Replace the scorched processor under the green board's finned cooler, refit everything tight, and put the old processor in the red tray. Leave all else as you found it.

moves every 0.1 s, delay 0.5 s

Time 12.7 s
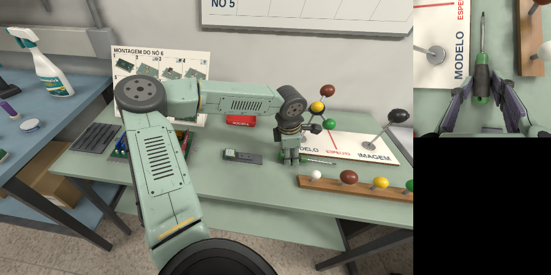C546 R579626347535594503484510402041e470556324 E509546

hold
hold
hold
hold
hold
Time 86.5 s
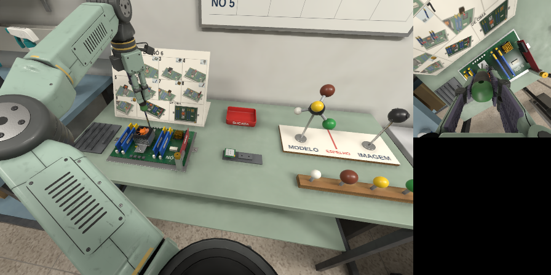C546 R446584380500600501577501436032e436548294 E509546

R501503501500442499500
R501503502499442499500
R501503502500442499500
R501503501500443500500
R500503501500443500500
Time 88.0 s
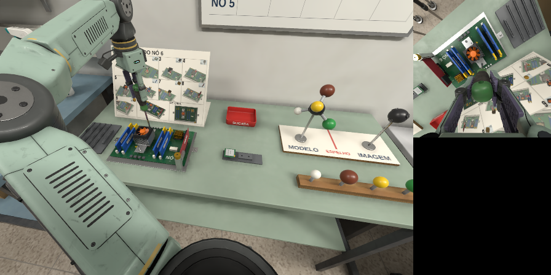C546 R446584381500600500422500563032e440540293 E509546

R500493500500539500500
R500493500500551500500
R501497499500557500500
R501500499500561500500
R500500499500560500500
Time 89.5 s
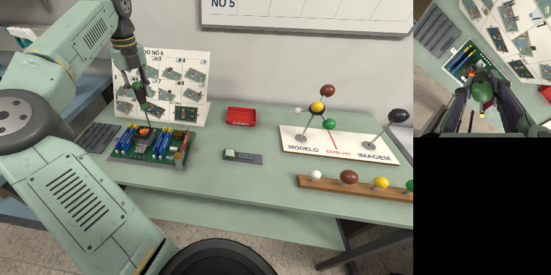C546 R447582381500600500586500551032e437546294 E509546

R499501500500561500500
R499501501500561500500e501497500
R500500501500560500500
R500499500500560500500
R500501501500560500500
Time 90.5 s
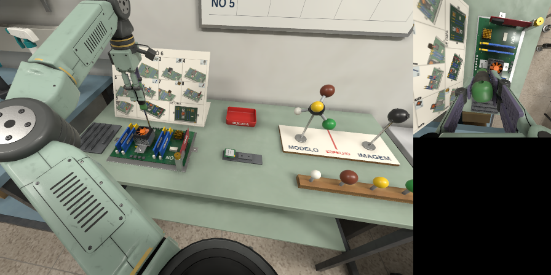C546 R446583381500600500485500401032e436551296 E509546

R499503500500464500500
R500503500499450500500
R500503499499443500500
R500503499500442500500
R500503499500442500500
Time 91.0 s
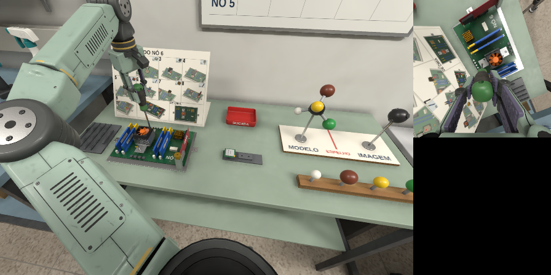C546 R446584381500600500440500420032e436550295 E509546

R501503500499442500500
R501503500499442500500
R501503500499441500500e501497499
R501503500500442500500
R501503500500443500500
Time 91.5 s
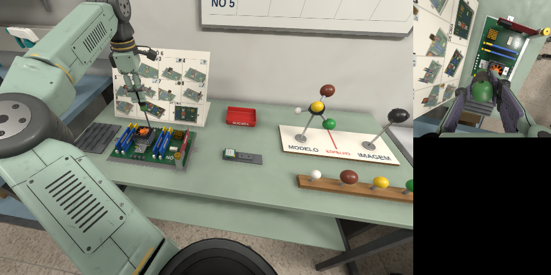C546 R446584381500600501523501403032e436547294 E509546

R501503500500441500500
R501503500500441499500
R501503501500442499500
R501503501499442499500
R501503501500443499500e500502502
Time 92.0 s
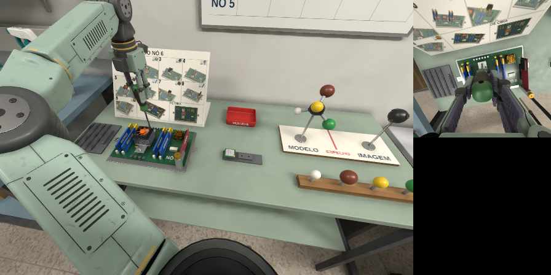C546 R446584380500600500596500472032e437544293 E509546

R501503501500442500500
R500503501500442499500
R500503501500442500500e500500500
R500503501500442500500e497506502
R499503502500443500500
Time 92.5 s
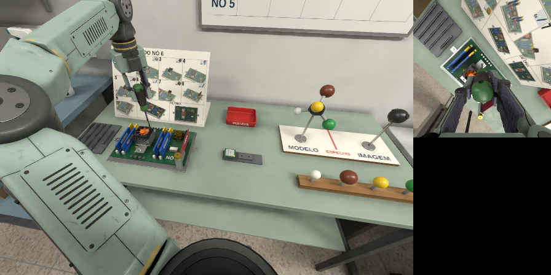C546 R447584381500600500571500571032e440539292 E509546

R499503501500442500500e501499500
R499503501500447500500
R499503500500466500500
R499503500500487500500
hold
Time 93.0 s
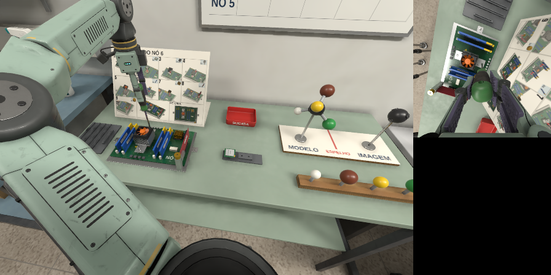C546 R447584381499600500473500596032e440540293 E509546

hold
hold
R500498501500518500500
R501493500500539500500
R501492500500551500500
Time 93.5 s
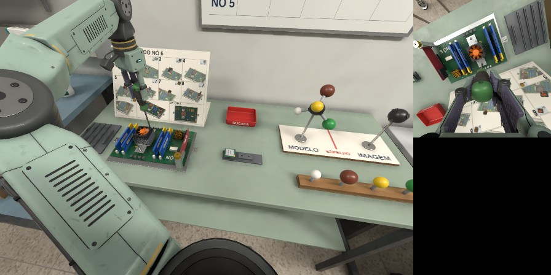C546 R446584381500600500416500554032e440538292 E509546

R501497499500556500500
R501500500500559500500
R500501499500559500500
R500500499500560500500
R499500499500561500500
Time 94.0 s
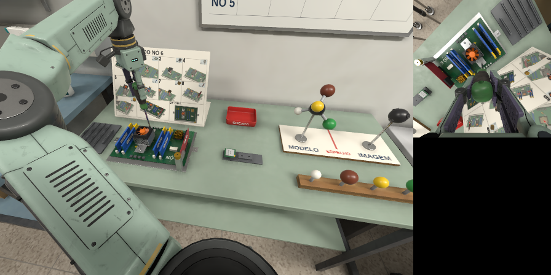C546 R447582381500600500442500581032e440539293 E509546

R500500499500560500500
R500500499500559500500
R500500499500559500500
R499501500500560500500
R499500500500560500500
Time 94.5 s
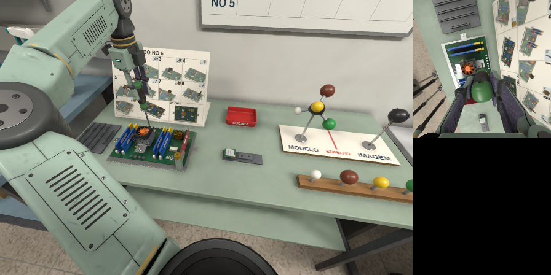C546 R447582381500600500547500588032e439543294 E509546

R499500500500560500500
R499500500500559500500
R499501500500561500500
R500500500500560500500
R499500500500560500500
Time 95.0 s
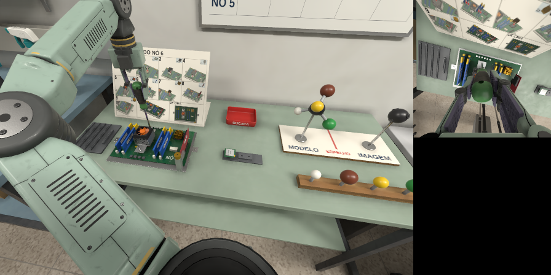C546 R446582380500600500600500496032e437547294 E509546

R500500501500561500500e502495501
R500500501500561500500
R500499501500559500500
R499501501500556500500
R500505500500536500500
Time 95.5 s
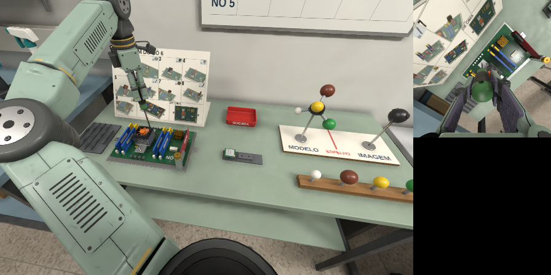C546 R446582380500600500541500409032e436550295 E509546

R501508500500512500500
R500505500500493500500
R499503500500481500500
R499503500500467500500
R500503500500455500500
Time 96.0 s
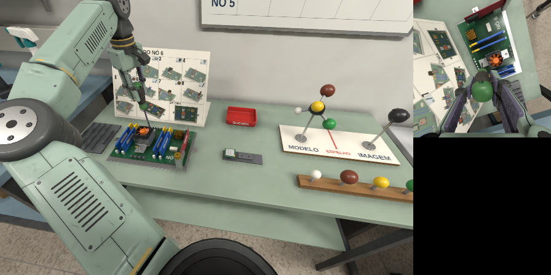C546 R446583381500600500440500420032e437551296 E509546

R500503499500450500500
R500503499500450500500
R500503500499450500500
R500503500499449500500
R501503499500448500500
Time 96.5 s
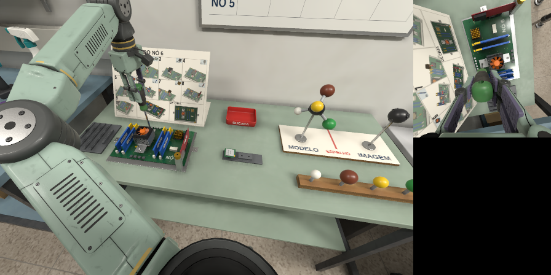C546 R446584381500600500469500405032e436551296 E509546

R501503499500449500500
R501503500499449499500
R501503501499452499500
R501503500499469500500
hold
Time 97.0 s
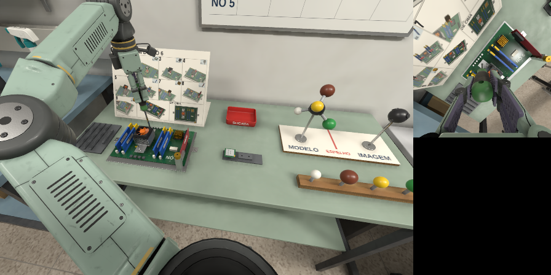C546 R446584380500600500557501418032e436548294 E509546

hold
R500503500500499499500
hold
hold
R501503501499478500500
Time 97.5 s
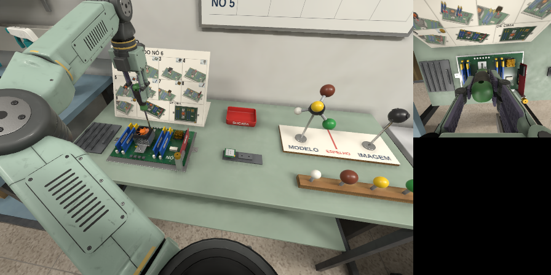C546 R446584380499600500597501477032e437546294 E509546

R501503502500456499500
R501503501500447499500
R501503501500448500500
R501503501500447500500
R500503501500447499500
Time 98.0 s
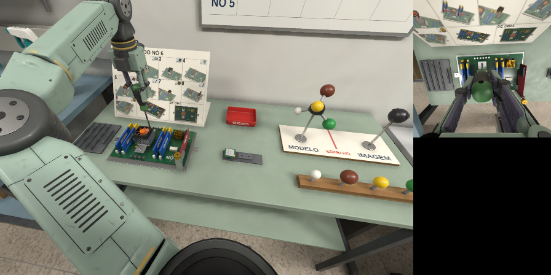C546 R446584380499600500598501481032e437546293 E509546

R500503501500447499500
R501503501500446500500
R501503502500447500500e500501500
R500503502500447500500
R500503501500447499500
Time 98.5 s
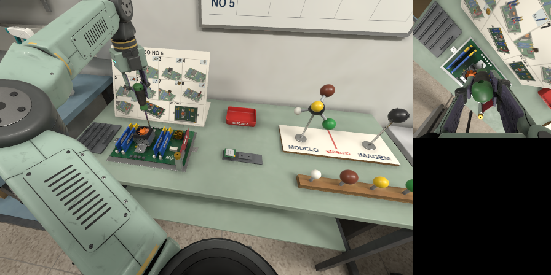C546 R446584381499600500572500569032e439542293 E509546

R500503501501447500500e499501499
R500503501500447500500e497506499
R499503501500450499500
R499503501500467500500
hold
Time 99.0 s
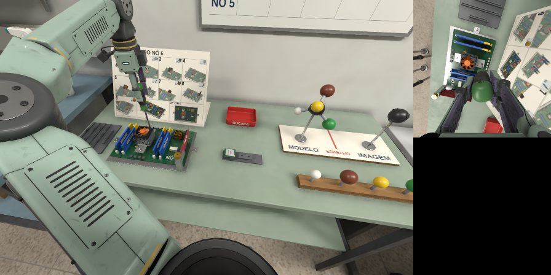C546 R447584381500600499483500599032e440540293 E509546

hold
hold
R500497500501500500500
R500490500501501500500
R500480500
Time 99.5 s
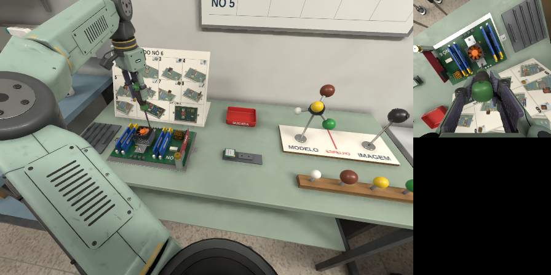C546 R446584381500600500419500559032e440539293 E509546

R501473500500501500500
R505466499501503500500
R513464498502508500500
R528475495504518500500
R542490493506527500500e490503490
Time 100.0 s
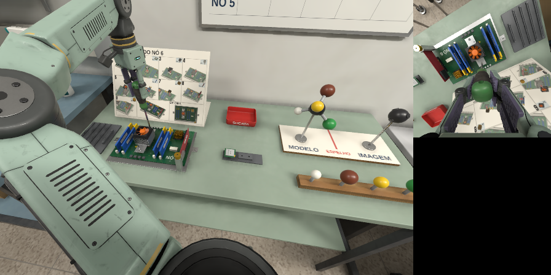C546 R446581381500600500420500560032e441538293 E509546

R550499491508533501500e485510490
R551501491508534501500e487514495
R554501491508535502500e489517500
R553502491509534504500e493514503
R553503491509533505500
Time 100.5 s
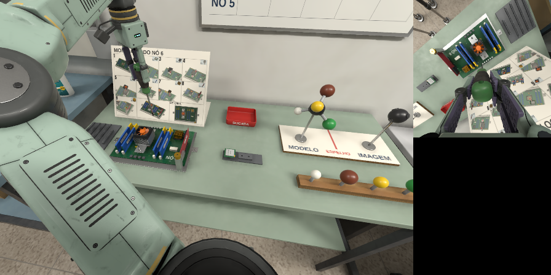C546 R455566380500600505433496574032e445532292 E509546

R553503491509534505500
R553503491509534506500
R552504491509532508500
R552504491509532509500e508511519
R554504491510533510500e511517526
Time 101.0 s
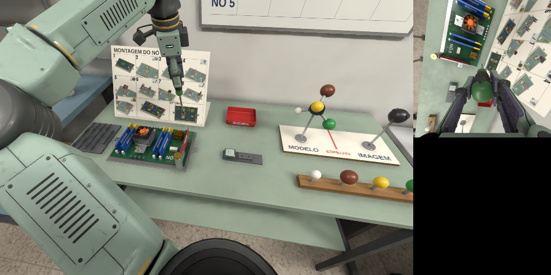C546 R483566375502598521491480598032e438538290 E509546

R553505492510533511500e514511524
R552505492510532512500
R553505491510531513500
R553506492511531514500e525502524
R552507493511530515500e528509529
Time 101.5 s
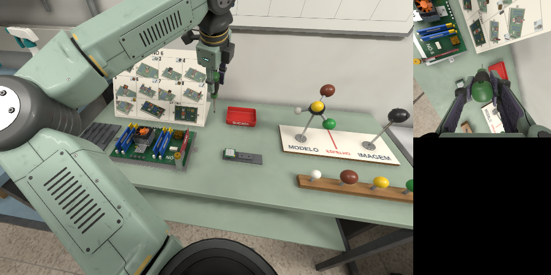C546 R512568369505593535553468578032e441541295 E509546

R552508493511530515500e531503525
R548511496510526515500e530498520
R541515500510522513500e528510522
R531525507510516510500e521520521
R520534514508510506500e511519514
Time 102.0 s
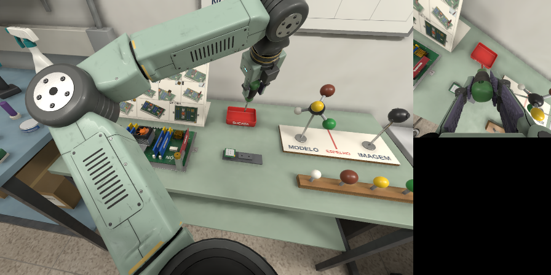C546 R541571365508587549593476528032e451543307 E509546

R512541519507505502500
R506544520506501499507
R502542516504500499500
R499534507
R497530493498500499500
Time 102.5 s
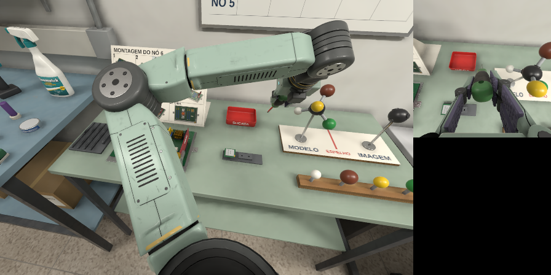C546 R563581365510578561599499486031e467548320 E509546

R495531482494499500500
R495532480491499501500
R496534482491500502500
R498535485491500502500
R499533489492500501500
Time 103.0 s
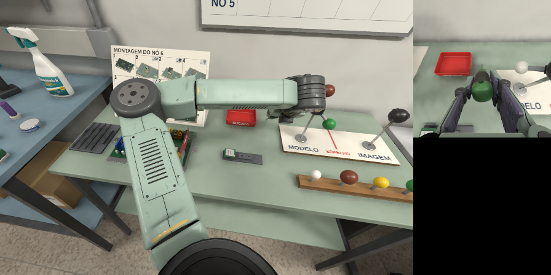C546 R565602372511574566599501483032e469558324 E509546

R499527494493500501500
R499518497496500501515
R499509498498500500500
hold
R500500500499500500500
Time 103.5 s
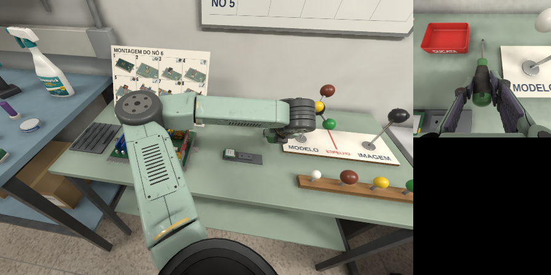C546 R563620363509583555599500483032e467565325 E509546

hold
hold
hold
hold
R500488500
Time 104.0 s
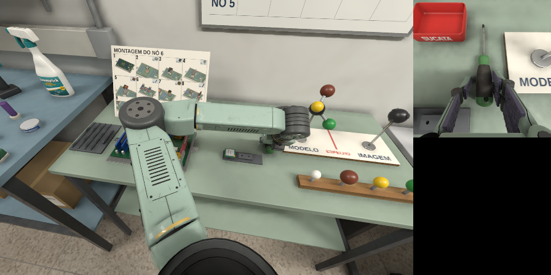C546 R563627362509586551599500483046e467570326 E509546

R500474500
R500459500
R498452501500500500526
R489456504
R477468508501500500500
R463484513
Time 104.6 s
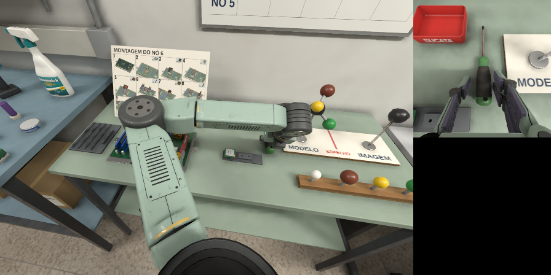C546 R563623362509586551599500483047e468568326 E509546

R452494517502500500500
R448500518
R446500519502499500500
R448500518502500499500
R447500518502500500500
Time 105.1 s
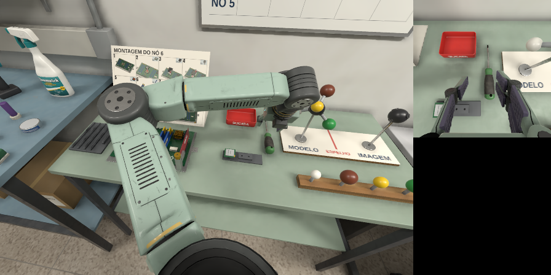C546 R556602364509585551599500483061e463559322 E509546

R447500518502500500500
R448500518503499500500
R446500518
R446500517502500500500
R448500514502500500500
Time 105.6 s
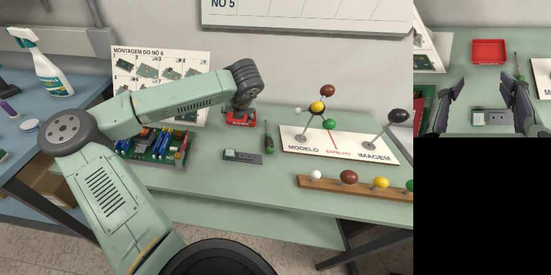C546 R528602374510584554599500483073e442564307 E509546

R447500511502500500500
R449500504502500500500
R450500498502500500500
R451500491502500500500
R451500485502499500500
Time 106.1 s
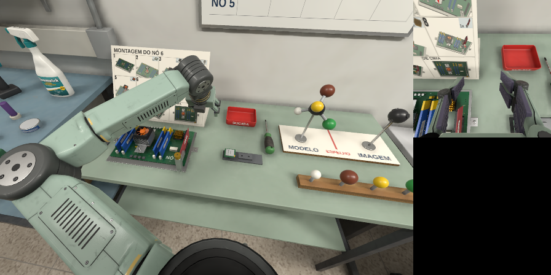C546 R499602384510581557599500483073e428570291 E509546

R452500478502499499500
R452500473502500500500
R453500470502500500500
R455502471502500500500
R468512479
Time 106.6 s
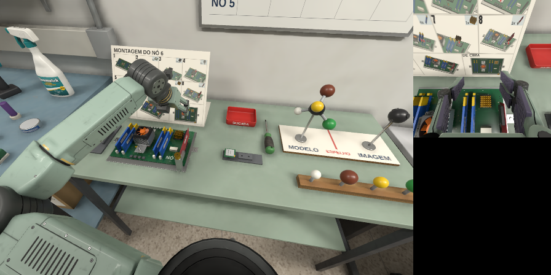C546 R472602383510579560599500483073e420576274 E509546

R481520488
R494516496
R499506499
hold
hold
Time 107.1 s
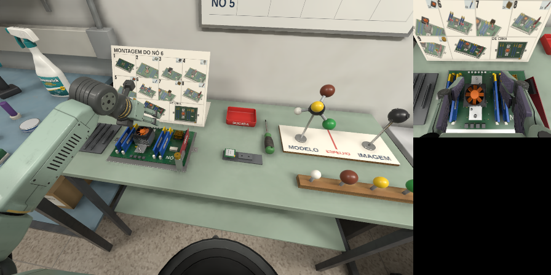C546 R447602369511576564599500483073e415584250 E509546

hold
R500505501
R500512500
R499521500
R499526499
R499523500
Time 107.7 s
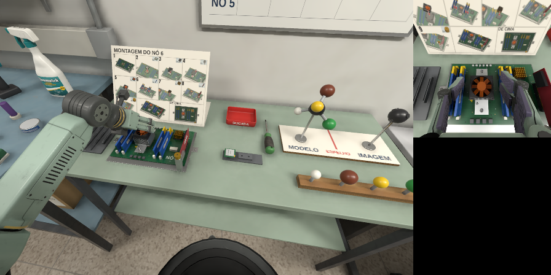C546 R444608367511577563599500483073e415588245 E509546

R500516500
R500508500
hold
hold
R500500500500499500460
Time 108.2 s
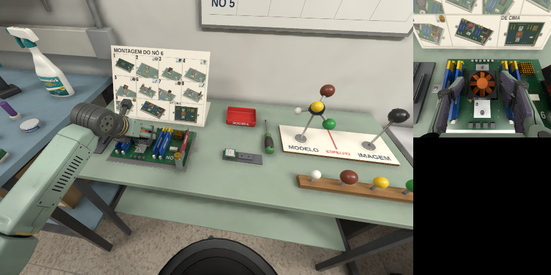C546 R444617367511577563599500483073e416593244 E509546

R500500500500500500460
R500500500500500500460
R500500500500500500460
R500500500500500500460
R500500500500500500490
R500500500500500500490
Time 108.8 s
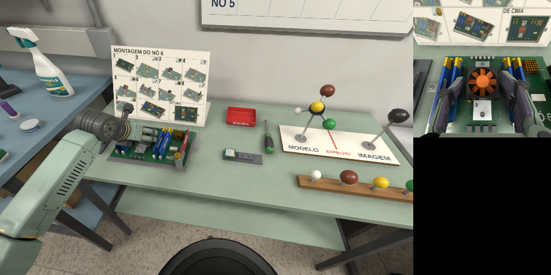C546 R444620367510577563599500484073e416595243 E509546

R500500500500500500490
R500499500
R500497500
R500495500
R500495500
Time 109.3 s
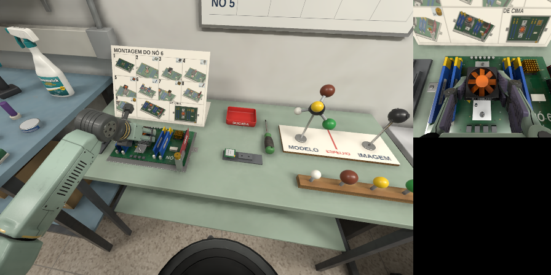C546 R444620367510577563599500484058e416595243 E509546

R500496500
hold
R500499499
R500499499
hold
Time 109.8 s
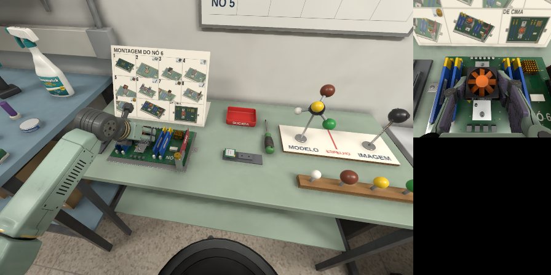C546 R444619367510577563599500484057e416595243 E509546

hold
R500491500
R500480500
R500465500
R503455500
R513460499
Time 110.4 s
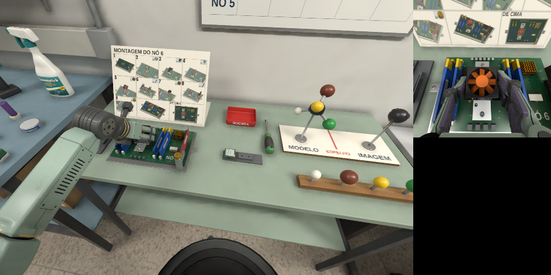C546 R444618367510577563599500484057e416594243 E509546

R526471500
R539486500
R548495499
R553499499
R554500499
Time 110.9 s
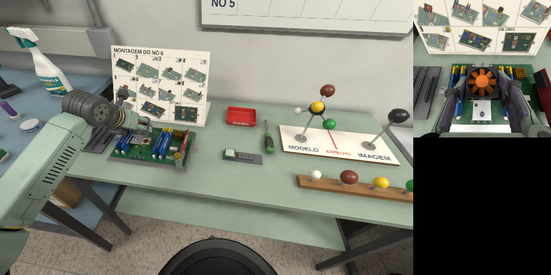C546 R444605367510577563599500483057e415587245 E509546

R554500499e504491529
R552500499
R554499499
R553499499
R550503499
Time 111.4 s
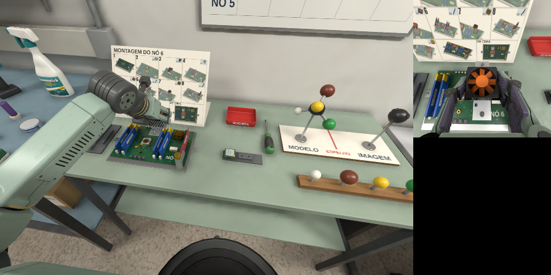C546 R465597366510577563599501484057e415578254 E509546

R545509499
R530522499
R517535499
R506546500
R501548499
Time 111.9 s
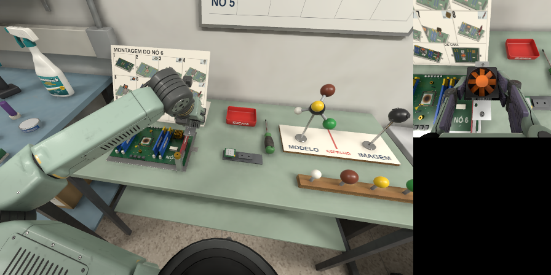C546 R494597366510577563599500484057e419571272 E509546

R500537499
R499521499
R499512499
R499507500500500500515
hold
